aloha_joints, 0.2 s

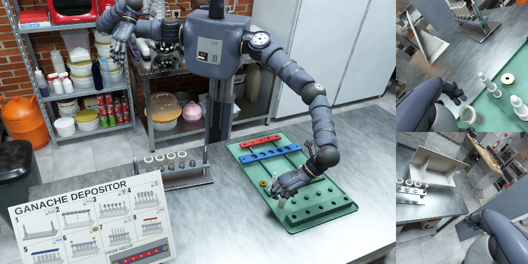R joints 87 73 -44 137 -92 103 -120, 380 -270 402, 0 0 -100, 100 0 0, 96, tips 15 -12 123, 21 106 124, 4 106 125, -13 107 122, -28 104 102. L joints 55 59 -58 48 114 -72 -84, 558 494 76, 0 0 -100, -50 87 0, 47, tips 15 -15 125, 24 -78 126, 6 -77 126, -10 -40 66, -21 -39 60. Torso joints 830. Base. Camera 1364 475 914, -74 -31 -60, -40 92 2
[0.961, 1.024, -1.012, 0.840, 1.985, -1.256, -1.464, 0.49, 0.015, -0.015, 0.125, 0.024, -0.078, 0.126, 0.006, -0.077, 0.126, -0.010, -0.040, 0.066, -0.021, -0.039, 0.060, 1.523, 1.271, -0.767, 2.396, -1.604, 1.799, -2.099, 1.00, 0.015, -0.012, 0.123, 0.021, 0.106, 0.124, 0.004, 0.106, 0.125, -0.013, 0.107, 0.122, -0.028, 0.104, 0.102, 0.830, 0.000, 0.000, 0.000]

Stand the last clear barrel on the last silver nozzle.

[0.947, 1.009, -1.007, 0.817, 1.985, -1.246, -1.485, 0.44, 0.015, -0.016, 0.125, 0.024, -0.076, 0.126, 0.006, -0.076, 0.126, -0.010, -0.040, 0.066, -0.021, -0.039, 0.060, 1.523, 1.272, -0.767, 2.397, -1.603, 1.799, -2.099, 1.00, 0.015, -0.012, 0.123, 0.021, 0.106, 0.124, 0.004, 0.106, 0.125, -0.013, 0.107, 0.122, -0.028, 0.104, 0.102, 0.830, 0.000, 0.000, 0.000]
